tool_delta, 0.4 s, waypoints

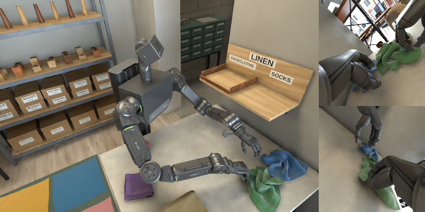R 337 859 574, 28 96 5, 94 -28 19, 1, tips 13 37 101, 17 50 104, 3 51 104, -11 49 102, -23 50 92. L 419 829 670, 21 95 -23, -63 31 71, 40, tips 12 -13 104, 18 -66 105, 4 -66 106, -11 -67 102, -23 -68 92. Base. Camera 907, -4 58 81, 100 8 0

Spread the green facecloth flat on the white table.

R497458481494495517499t501502499i500497499m500500500r500500500l500500500 L499485518492502505501t500501500i500500500m500500500r500501500l500500500 B500500500
